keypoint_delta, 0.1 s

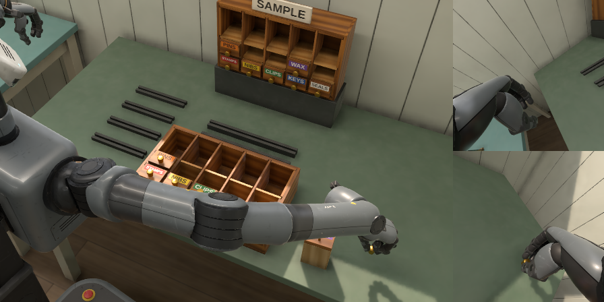R 360 1090 691, 0 100 -1, 100 0 6, 6, tips 16 35 123, 24 57 125, 6 59 124, -13 40 59. L -592 901 1312, 0 100 0, -34 0 -94, 24, tips 17 -26 123, 25 -67 124, 6 -67 125, -13 -40 66. Base. Camera 1164, 0 73 68, 100 0 0

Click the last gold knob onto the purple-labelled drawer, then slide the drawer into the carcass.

R467465500504500503491501501t505528487i499484493m500486492r500500499 L500500500501499504498499496t500500500i500499500m500500500r500500500 B500500500
